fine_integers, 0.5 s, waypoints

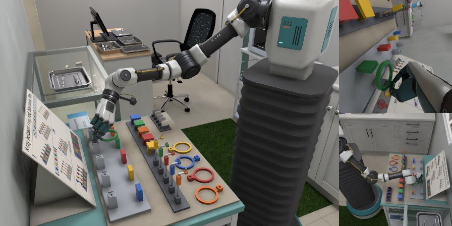R 605 -487 98, 56 -33 -76, 51 86 1, 6, tips 15 31 124, 16 59 125, 6 45 63, -10 43 56, -22 42 51. Base. Camera 1153 293 686, -69 -54 -48, -61 79 -1
60525,-48684,9806,6569,23561,-2262,569,1530,3140,12391,1569,5905,12511,650,4513,6299,-1043,4263,5592,-2201,4187,5106,0,0,0

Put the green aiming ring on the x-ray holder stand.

60590,-48898,8362,6533,23393,-2293,0,1610,4495,11957,1766,4597,12044,645,4516,6293,-1062,4281,5555,-2103,4044,5173,8,-4,1
